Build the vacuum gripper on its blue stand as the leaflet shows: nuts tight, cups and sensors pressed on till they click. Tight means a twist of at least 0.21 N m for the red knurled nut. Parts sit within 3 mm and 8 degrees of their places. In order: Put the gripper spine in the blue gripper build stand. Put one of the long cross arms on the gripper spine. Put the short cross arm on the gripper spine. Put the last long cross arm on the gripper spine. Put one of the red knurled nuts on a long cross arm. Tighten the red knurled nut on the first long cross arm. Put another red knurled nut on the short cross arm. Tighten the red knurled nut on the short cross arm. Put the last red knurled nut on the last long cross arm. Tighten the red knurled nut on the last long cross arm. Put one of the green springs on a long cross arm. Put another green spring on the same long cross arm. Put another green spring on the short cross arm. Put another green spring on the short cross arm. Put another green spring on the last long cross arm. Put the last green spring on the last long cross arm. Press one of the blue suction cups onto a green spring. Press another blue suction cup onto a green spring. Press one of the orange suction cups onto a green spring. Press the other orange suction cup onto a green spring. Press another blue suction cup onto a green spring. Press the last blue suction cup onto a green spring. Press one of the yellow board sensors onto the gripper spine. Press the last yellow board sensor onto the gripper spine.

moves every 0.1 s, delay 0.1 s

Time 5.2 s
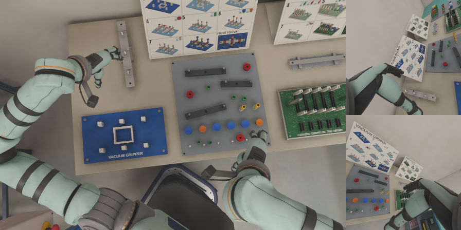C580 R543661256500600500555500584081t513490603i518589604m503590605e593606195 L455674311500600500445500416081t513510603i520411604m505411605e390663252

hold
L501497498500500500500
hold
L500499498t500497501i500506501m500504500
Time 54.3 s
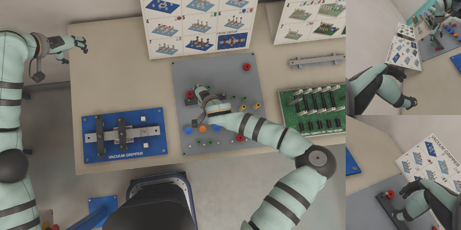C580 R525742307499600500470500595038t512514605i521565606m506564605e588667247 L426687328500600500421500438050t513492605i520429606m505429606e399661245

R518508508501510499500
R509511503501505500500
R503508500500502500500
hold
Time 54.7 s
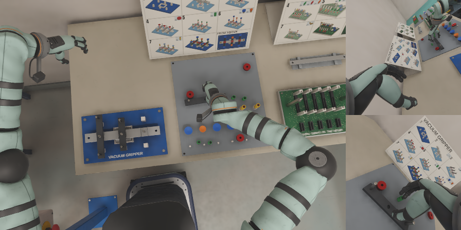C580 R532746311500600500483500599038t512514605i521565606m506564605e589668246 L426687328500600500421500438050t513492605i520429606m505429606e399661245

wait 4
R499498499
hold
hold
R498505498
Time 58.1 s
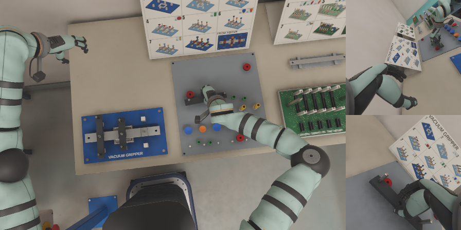C580 R530751310500600500480500598019t512522604i521553606m506554605e588672247 L426687328500600500421500438050t513492605i520429606m505429606e399661245

R475487485500483500500
R473492484500481500500
R473492485499481500500
R474492485499481500500
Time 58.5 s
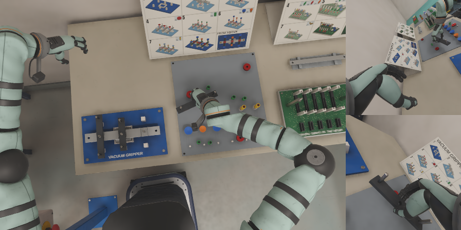C580 R520744304500600501457500590019t512522604i521553606m506554605e587667248 L426687328500600500421500438050t513492605i520429606m505429606e399661245

R474492484500481500500
R474492484500482500500
R474492484500482500500
R474492484500481500500
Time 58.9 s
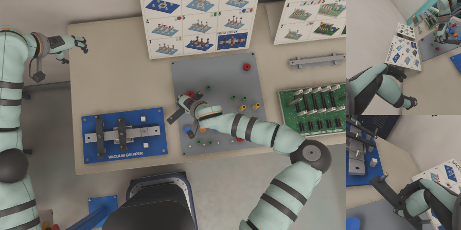C580 R509741298501600500433500574019t512522604i521553606m506554605e584665251 L426687328500600500421500438050t513492605i520429606m505429606e399661245

R474492484500481501500e485490510
R474492484499482501500e482491511
R473492484499482500500
R473492484500481500500t503520494i498491497m499491496
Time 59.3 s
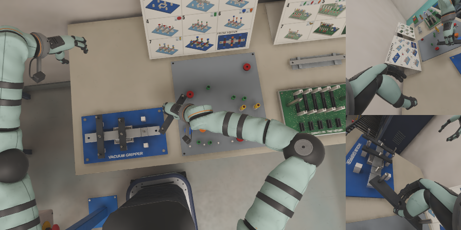C580 R495738290500600500412500548019t512522604i521553606m506554605e576660256 L426687328500600500421500438050t513492605i520429606m505429606e399661245

R474493484500481500500
R474493484500482500500
R474493484500482500500
R474493484500481500500
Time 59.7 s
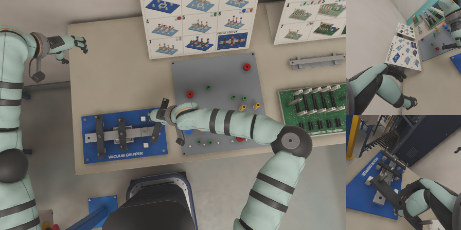C580 R484735284501600500402501521019t513522604i520554606m506554605e568660260 L425687328500600500421500438050t513492605i520429606m505429606e399661245

R475494484500481500500
R476499485500483501500
R479506486500486501500
R488513492500491500500
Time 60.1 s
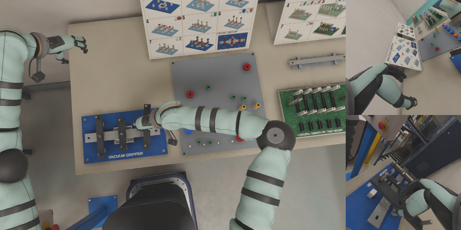C580 R473735278500600500400500494019t513522604i520554606m506554605e560666263 L425687328500600500421500438050t513492605i520429606m505429606e399661245

R496517496
R499511498500499500500
hold
hold
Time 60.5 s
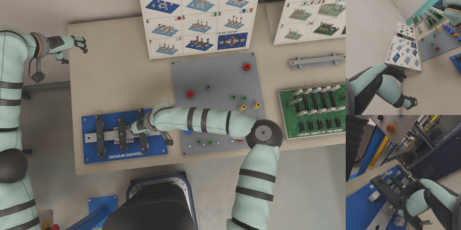C580 R470741277501600500401501488019t513522604i520554606m506554605e558670264 L425687328500600500421500438050t513492605i520429606m505429606e399661245

hold
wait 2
R501498499
hold
hold
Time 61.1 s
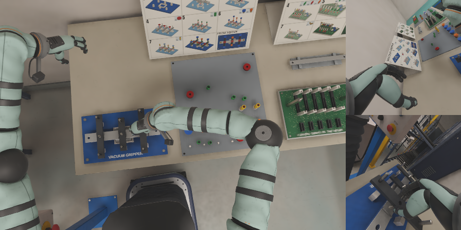C580 R471741277501600500401501488019t513522604i520554606m506554605e559670264 L425687328500600500421500438050t513492605i520429606m505429606e399661245

hold
R501500498501500500500
R502501497502500501500
R501503498
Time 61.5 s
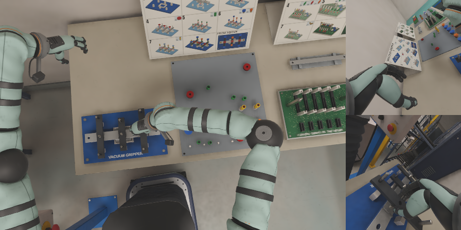C580 R471742276500600501401500488019t513522604i520554606m506554605e559670263 L425687328500600500421500438050t513492605i520429606m505429606e399661245

R501505499
R500504499
R500502499
hold
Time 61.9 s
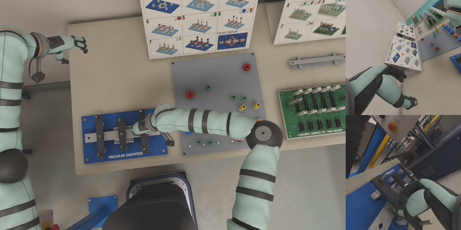C580 R471744277500600502401500488019t513522604i520554606m506554605e559672263 L425687328500600500421500438050t513492605i520429606m505429606e399661245

hold
R500498498
hold
R500499498
R500504499
R500508499e496505501
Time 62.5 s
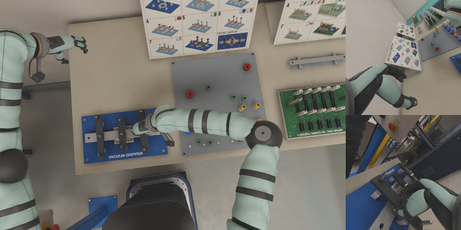C580 R471745276500600502401500488019t513522604i520554606m506554605e559673263 L425687328500600500421500438050t513492605i520429606m505429606e399661245

R500508499
R500506499
hold
R501500498
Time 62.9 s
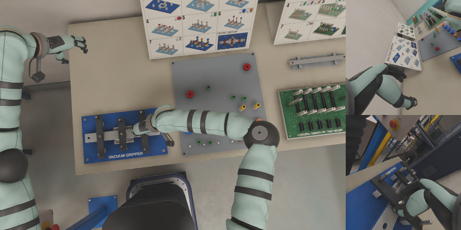C580 R471748276499600501401500488019t513522605i520553605m506554605e558674264 L425687328500600500421500438050t513492605i520429606m505429606e399661245

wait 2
Rt501510497i499496499m499495498
Rt500501500i500500501m500499500
R501499499t500499500i500501500m500501500
Rt500499500i500502500m500502500
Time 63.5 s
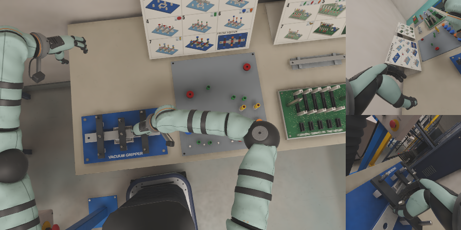C580 R471748276499600501401500488021t513520605i520554606m506554605e558674263 L425687328500600500421500438050t513492605i520429606m505429606e399661245

R500498499t500499500i500503500m500503500
R500496499t500498500i500504500m500503500
R500489498t500493500i500510500m500508500
R500480498t500491500i500511500m500511500
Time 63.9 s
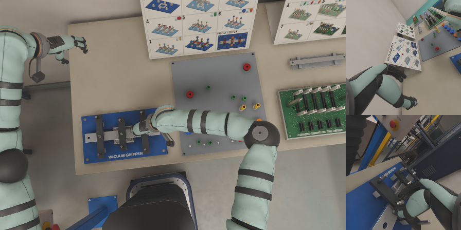C580 R471748277500600502401500488025t513519605i520557606m506557606e558673264 L425687328500600500421500438050t513492605i520429606m505429606e399661245

R500468499
R500459498
R500456498t500499500
R500458499e502476498
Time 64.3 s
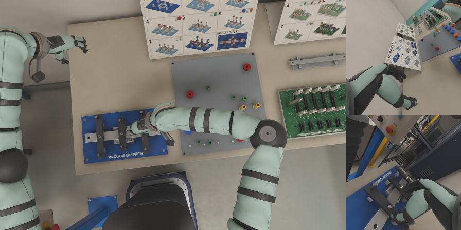C580 R471735276500600502401500488044t512511605i520567606m506568606e560666263 L425687328500600500421500438050t513492605i520429606m505429606e399661245

R500467499
R500478499
R500488499
hold
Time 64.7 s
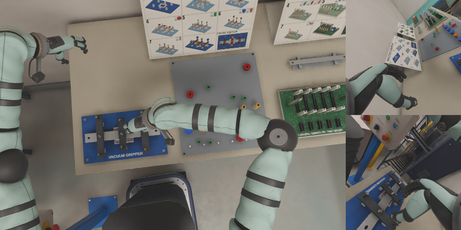C580 R471720276500600502401500488044t512511605i520568606m506568606e562656262 L425687328500600500421500438050t513492605i520429606m505429606e399661245

hold
hold
R503498504500501500500
R517497527500508501500
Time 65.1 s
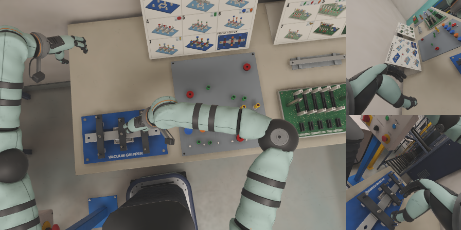C580 R471720277500600502401500488044t512511605i520568606m506568606e562656262 L425687328500600500421500438050t513492605i520429606m505429606e399661245

R544496561500519501500e527518491
R578498583499527501500e539525484
R600501579499529500500e541523479
R591502554499524499500e531516482
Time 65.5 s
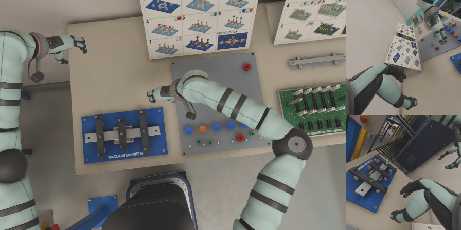C580 R496719305499600500402499519044t512511605i520568606m506568606e573663257 L425687328500600500421500438050t513492605i520429606m505429606e399661245

R555501526500514499500e517509489
R519499507
hold
hold
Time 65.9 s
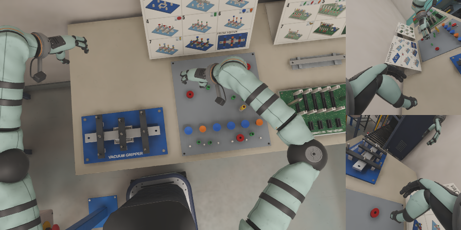C580 R517720316499600500407499536044t512511605i520568606m506568606e583667252 L426687328500600500421500438050t513492605i520429606m505429606e399662245

hold
R501508499
R501520499500500499500
R500532498
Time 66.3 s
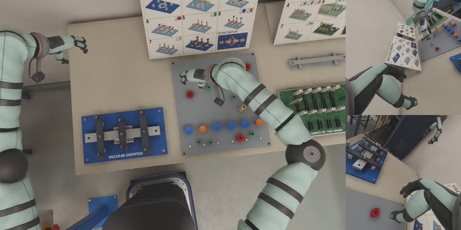C580 R517723316500600500407500536044t512511605i520568606m506568606e583668252 L426687328500600500421500438050t513492605i520429606m505429606e399661245

R499541498
R499545499
R499543499
R499533498
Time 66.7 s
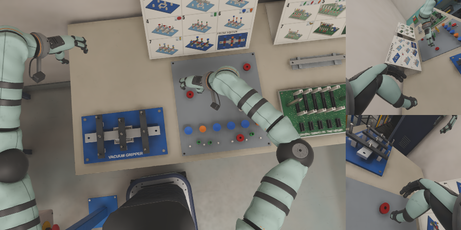C580 R517742316500600499407501536044t512511605i520568606m506568606e581677252 L426687328500600500421500438050t513492605i520429606m505429606e399661245

R500521498501500499500
R500510498
hold
hold
